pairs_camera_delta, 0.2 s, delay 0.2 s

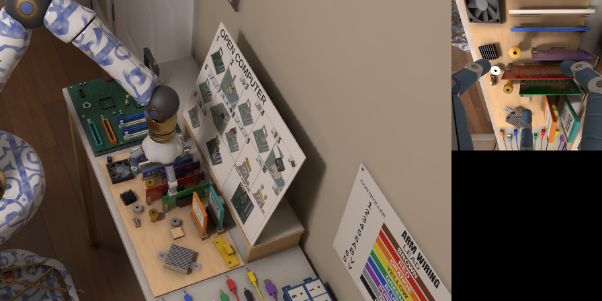R -149 54 1739, -6 61 79, 99 13 -2, 102, tips 0 -62 147, 50 29 147, -49 28 147. Base. Camera 1516, 6 -62 -78

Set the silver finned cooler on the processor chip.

position x=+22 y=+83 z=-51 rotation rx=+0.9 ry=-11.6 rz=-14.6 grip=-20 thumb thumb_x=+0 thumb_y=+13 thumb_z=+0 index index_x=-9 index_y=-6 index_z=+0 middle middle_x=+9 middle_y=-5 middle_z=+0 | base forward=+0 left=+0 turn_left=+0.0
